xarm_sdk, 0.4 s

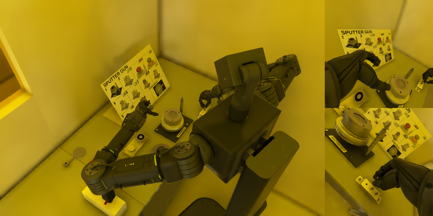R 402 -289 80, 0 0 -100, 91 41 0, 1, tips 13 31 104, 20 45 106, 5 44 106, -8 34 51, -18 33 46. L 469 29 231, -9 -76 -64, -99 12 0, 65, tips 13 -1 105, 20 -78 106, 6 -78 105, -8 -34 56, -18 -33 50. Base. Camera -237 588 1249, 50 -44 -75, -66 -75 0
right.set_servo_cartesian([402.0, -289.2, 80.3, 179.9, -0.1, 114.2])
right.set_gripper_position(12)
right.move_thumb(12.9, 30.8, 104.5)
right.move_index(19.9, 45.5, 105.8)
right.move_middle(4.7, 43.7, 105.8)
right.move_ring(-8.1, 34.4, 51.1)
right.move_little(-18.3, 33.2, 46.2)
left.set_servo_cartesian([468.6, 29.1, 231.3, -180.0, -49.9, -97.2])
left.set_gripper_position(682)
left.move_thumb(12.5, -0.7, 104.7)
left.move_index(20.0, -77.5, 105.6)
left.move_middle(5.6, -78.2, 105.4)
left.move_ring(-8.1, -33.8, 55.8)
left.move_little(-17.9, -32.8, 50.0)
base.move(0.0, 0.0, 0.0)

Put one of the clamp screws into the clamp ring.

right.set_servo_cartesian([403.9, -284.8, 185.5, 179.9, -0.2, 114.2])
right.set_gripper_position(4)
right.move_thumb(13.6, 35.7, 103.2)
right.move_index(19.4, 43.1, 104.2)
right.move_middle(5.5, 41.9, 105.1)
right.move_ring(-8.2, 34.5, 51.0)
right.move_little(-18.1, 33.2, 46.1)
left.set_servo_cartesian([468.3, 29.2, 231.4, -180.0, -49.9, -97.2])
left.move_thumb(12.6, -0.8, 104.7)
left.move_index(20.0, -77.3, 105.5)
left.move_middle(5.7, -78.6, 105.4)
left.move_ring(-8.1, -33.8, 55.1)
left.move_little(-17.7, -32.9, 50.1)
base.move(0.1, -0.1, 0.0)
